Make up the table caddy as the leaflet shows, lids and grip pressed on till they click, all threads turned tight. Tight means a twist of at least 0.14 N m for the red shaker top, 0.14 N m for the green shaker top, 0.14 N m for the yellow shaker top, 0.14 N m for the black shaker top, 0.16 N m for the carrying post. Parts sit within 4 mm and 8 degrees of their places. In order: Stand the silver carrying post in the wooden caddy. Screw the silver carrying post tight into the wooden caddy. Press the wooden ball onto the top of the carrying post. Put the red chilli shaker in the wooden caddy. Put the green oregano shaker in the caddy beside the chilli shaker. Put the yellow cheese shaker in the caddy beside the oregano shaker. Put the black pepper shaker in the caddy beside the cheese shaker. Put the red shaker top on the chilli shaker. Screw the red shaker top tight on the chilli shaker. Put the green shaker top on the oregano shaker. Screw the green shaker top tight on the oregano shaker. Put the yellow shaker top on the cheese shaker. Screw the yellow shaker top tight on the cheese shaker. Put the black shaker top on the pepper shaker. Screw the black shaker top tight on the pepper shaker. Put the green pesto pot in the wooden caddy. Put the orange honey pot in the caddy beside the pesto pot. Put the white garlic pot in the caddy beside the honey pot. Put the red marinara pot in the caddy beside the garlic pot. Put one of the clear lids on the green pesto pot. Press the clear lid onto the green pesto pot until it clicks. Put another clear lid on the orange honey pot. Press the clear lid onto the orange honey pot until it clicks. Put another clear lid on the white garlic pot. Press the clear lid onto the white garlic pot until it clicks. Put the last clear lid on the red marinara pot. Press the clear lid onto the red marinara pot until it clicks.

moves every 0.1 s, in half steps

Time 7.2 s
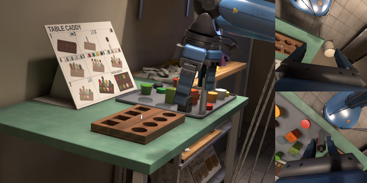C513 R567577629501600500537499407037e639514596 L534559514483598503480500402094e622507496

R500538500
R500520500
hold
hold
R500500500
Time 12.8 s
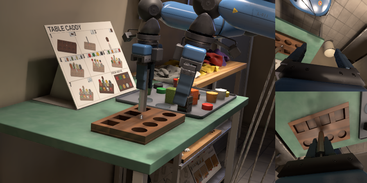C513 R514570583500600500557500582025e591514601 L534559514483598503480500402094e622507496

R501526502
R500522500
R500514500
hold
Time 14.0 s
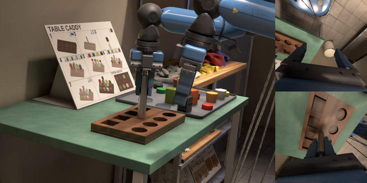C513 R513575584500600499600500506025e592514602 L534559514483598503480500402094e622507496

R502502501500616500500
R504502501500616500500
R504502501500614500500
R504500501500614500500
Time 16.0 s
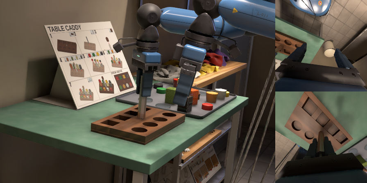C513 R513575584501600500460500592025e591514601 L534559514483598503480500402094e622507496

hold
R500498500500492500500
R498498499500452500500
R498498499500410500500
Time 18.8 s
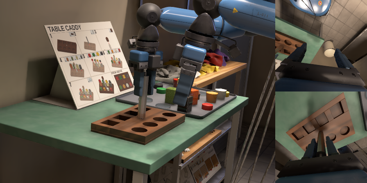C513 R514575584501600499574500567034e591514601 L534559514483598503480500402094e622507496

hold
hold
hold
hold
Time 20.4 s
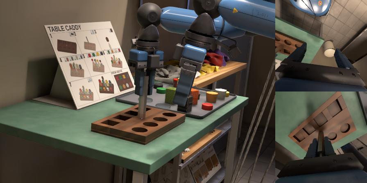C513 R514575584501600499581500558025e591514601 L534559514483598503480500402094e622507496

R502500499500608500500
R502500499500610500500
R502500499500610500500
R502500499500610500500
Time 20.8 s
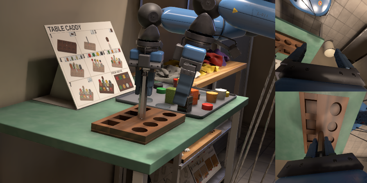C513 R514575584500600499598500479025e592514602 L534559514483598503480500402094e622507496

R502500499500610500500
R502500499500610500500
R502500499500612500500
R502500499500612500500
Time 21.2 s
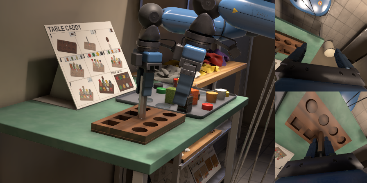C513 R514575584499600500548500413025e592514602 L534559514483598503480500402094e622507496

R502500499500610500500
R502500499500610500500
R502500499500610500500
R502500499500610500500
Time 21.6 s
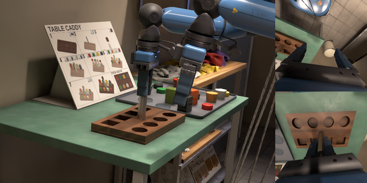C513 R514575584499600500457500410025e592514601 L534559514483598503480500402094e622507496

R501500498500610500500
R501500498500610500500
R501500498500612500500
R502500499500612500500
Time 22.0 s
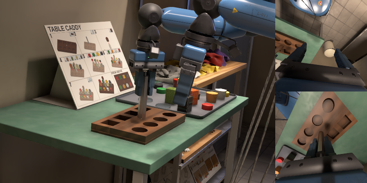C513 R514575584500600501404500473025e592514601 L534559514483598503480500402094e622507496

R502500499500610500500
R500500500500610500500
R500500500500610500500
R500500500500610500500
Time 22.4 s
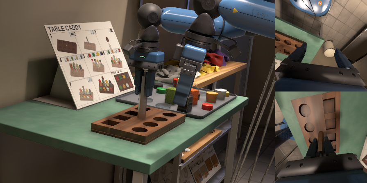C513 R514575584500600501416500554025e591514601 L534559514483598503480500402094e622507496

R500500500500610500500
R500500500500604500510
R500500500500564500509
R500500500500522500500
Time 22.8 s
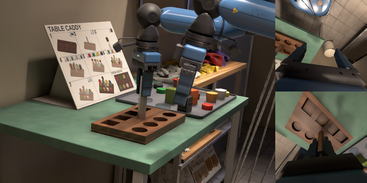C513 R514575584501600500461500592025e591514601 L534559514483598503480500402094e622507496

hold
hold
hold
R499500498500492500500
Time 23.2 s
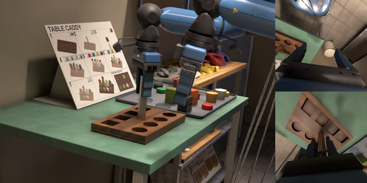C513 R514575584501600500461500592034e591514601 L534559514483598503480500402094e622507496

R499500498500454500500
R500498500500412500500
R502498499500392500500
R502500499500390500500
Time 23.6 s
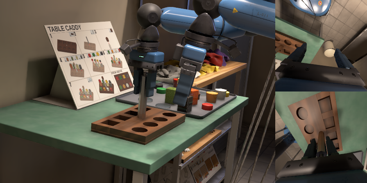C513 R514575583501600501412500548034e591514601 L534559514483598503480500402094e622507496

R502500499500390500500
R502500499500390500500
R500500500500388500500
R500500500500388500500
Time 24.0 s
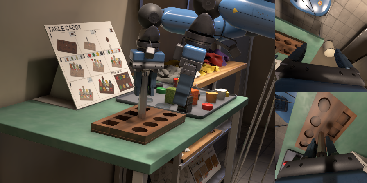C513 R514575583499600501406500466034e592514601 L534559514483598503480500402094e622507496

R502500501500390500500
R502500501500390500500
R501500502500390500500
R501500502500390500500
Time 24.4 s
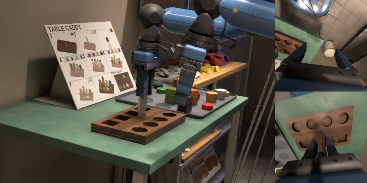C513 R514575584499600500454500411034e593514602 L534559514483598503480500402094e622507496

R500498500500390500500
R500498500500390500500
R500500500500390500500
R501500502500390500500
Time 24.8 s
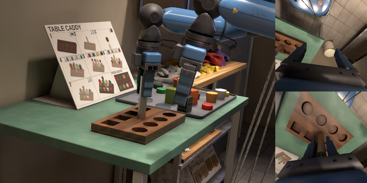C513 R514575584499600499535500406034e593514602 L534559514483598503480500402094e622507496

R501500502500390500500
R500500500500390500500
R498500501502390501500
R498498501501388502500
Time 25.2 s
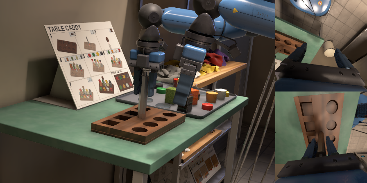C513 R514575584499600499593500464034e592514602 L534559514483598503480500402094e622507496

R500498500500388500500
R500500500500390500500
R500500500500390500500
R500500500500398500485
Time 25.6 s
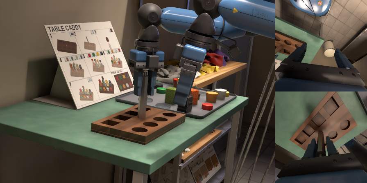C513 R514575584501600499583500555034e592514602 L534559514483598503480500402094e622507496

R500500500500436500500
hold
hold
R500498500501500502500
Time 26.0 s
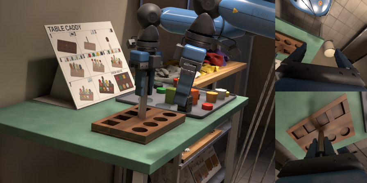C513 R514575584501600499572500570025e591514602 L534559514483598503480500402094e622507496

R500500500
hold
hold
R500500500500548500490
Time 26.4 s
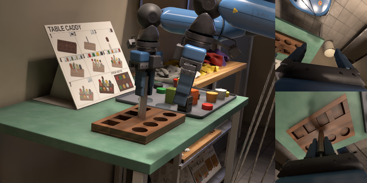C513 R514575584501600499575500566025e591514602 L534559514483598503480500402094e622507496

R500500500500594500500
R500500500500608500500
R500500500500610500500
R502500499500612500500
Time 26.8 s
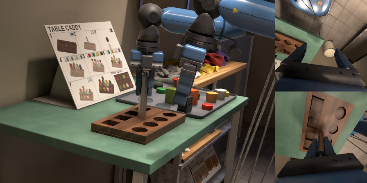C513 R514575584500600499600500500025e592514602 L534559514483598503480500402094e622507496

R502500499500610500500
R502500499500610500500
R502500499500610500500
R502500499500610500500
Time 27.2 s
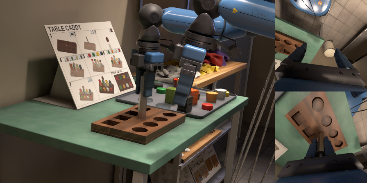C513 R514575584499600499558500418025e592514602 L534559514483598503480500402094e622507496

R502500499500612500500
R502500499500612500500
R502500499500610500500
R502500499500610500500
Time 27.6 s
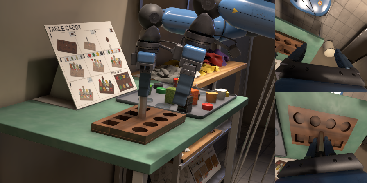C513 R514575584499600500477500403025e592514602 L534559514483598503480500402094e622507496

R501500498500610500500
R501500498500610500500
R501500498498610501500
R501500498498610501500
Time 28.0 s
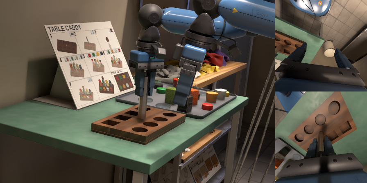C513 R514575584499600501412500453025e592514601 L534559514483598503480500402094e622507496

R499500498500610500500
R499500498500610500500
R499500498498612501500
R499500498498612501500
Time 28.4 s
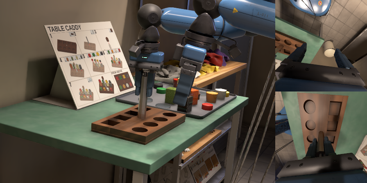C513 R514575584500600501406500535025e591514601 L534559514483598503480500402094e622507496

R499500498500610500500
R499500498500610500500
R499500498500602500510
R499500498500564500509
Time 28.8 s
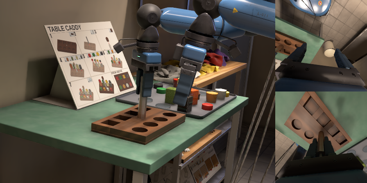C513 R514575584501600501452500588025e591514601 L534559514483598503480500402094e622507496

hold
hold
hold
hold
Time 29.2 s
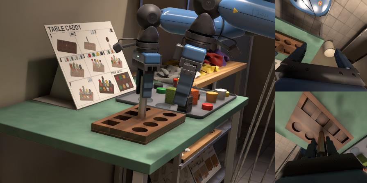C513 R514575583501600500461500592034e591514601 L534559514483598503480500402094e622507496

R501498502501492502500
R501498502500454500500
R500500500500412500500
R499500498500394500500
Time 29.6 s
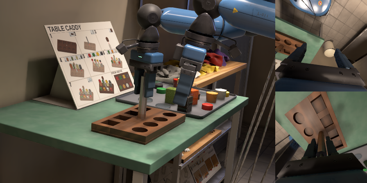C513 R514575584501600501432500573034e591514601 L534559514483598503480500402094e622507496

R499500498500390500500
R500498500500388500500
R502498501500388500500
R502500501500390500500
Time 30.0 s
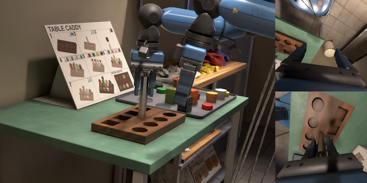C513 R514575584500600501401500487034e592514601 L534559514483598503480500402094e622507496

R502500499500390500500
R502500499500390500500
R500500500500390500500
R501500502500390500500
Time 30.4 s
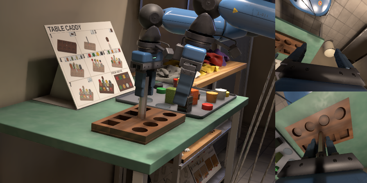C513 R514575584499600500436500423034e593514601 L534559514483598503480500402094e622507496

R501500502500390500500
R501500502500390500500
R500500500502390499500
R500500500502390499500
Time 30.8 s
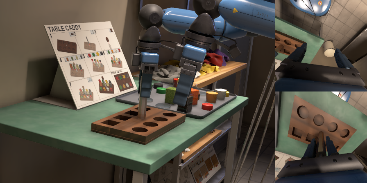C513 R514575584499600500525500403034e593514602 L534559514483598503480500402094e622507496

R500498500500388500500
R500498500500388500500
R501500502500390500500
R501500502500390500500
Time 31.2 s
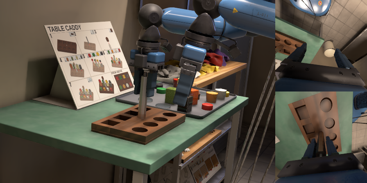C513 R514575584500600499589500455034e592514602 L534559514483598503480500402094e622507496

R500500500500390500500
R498500501500390500500
R498500501500390500500
R500500500501390502500
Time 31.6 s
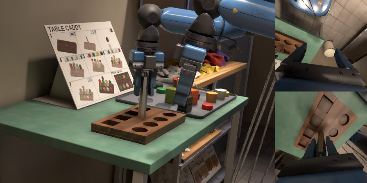C513 R514575584500600499593500537034e592514602 L534559514483598503480500402094e622507496

R499498498501398502485
R499498498500436500500
R500500500
hold
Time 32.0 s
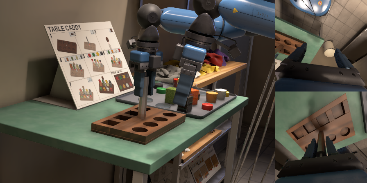C513 R514575584501600499572500570033e591514602 L534559514483598503480500402094e622507496

R500500500500500500500
hold
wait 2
R500500500500548500492
R500500500500594500500
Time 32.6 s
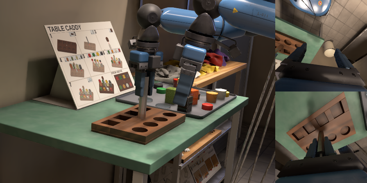C513 R514575584501600499581500558025e591514602 L534559514483598503480500402094e622507496

R500500500500608500500
R500500500500610500500
R502500499500612500500
R502500499500610500500
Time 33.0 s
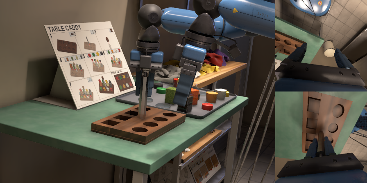C513 R514575584500600499598500478025e592514602 L534559514483598503480500402094e622507496

R502500499500610500500
R502500499500610500500
R502500499500610500500
R502500499500612500500
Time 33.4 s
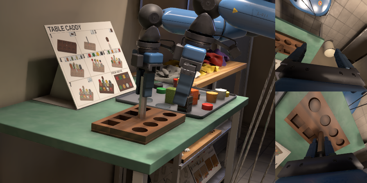C513 R514575584499600500549500413025e592514602 L534559514483598503480500402094e622507496

R502500499500612500500
R502500499500610500500
R502500499500610500500
R502500499500610500500
